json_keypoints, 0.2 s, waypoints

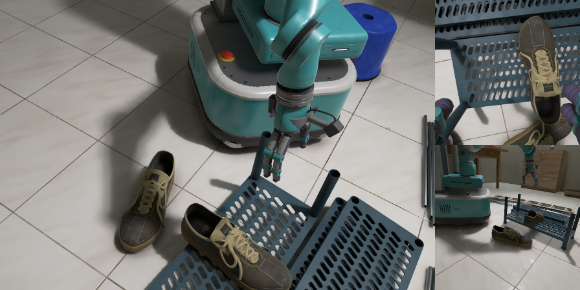R 527 -174 347, 18 10 -98, 59 -81 3, 92, tips 0 -54 122, 10 53 123, -10 53 123. Camera 941 -470 881, -64 24 -73, 24 96 10
{"arm": {"points": [504.9, -186.1, 464.3, 493.6, -129.0, 345.3, 559.8, -219.8, 348.5], "thumb": [0.0, -54.0, 121.8], "index": [9.7, 52.7, 123.0], "middle": [-9.7, 53.0, 123.0]}}

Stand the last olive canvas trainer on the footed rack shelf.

{"arm": {"points": [476.3, -230.4, 436.7, 474.9, -160.8, 323.8, 517.0, -265.2, 315.4], "thumb": [0.0, -54.8, 121.9], "index": [9.7, 53.1, 122.7], "middle": [-9.7, 53.2, 122.8]}}
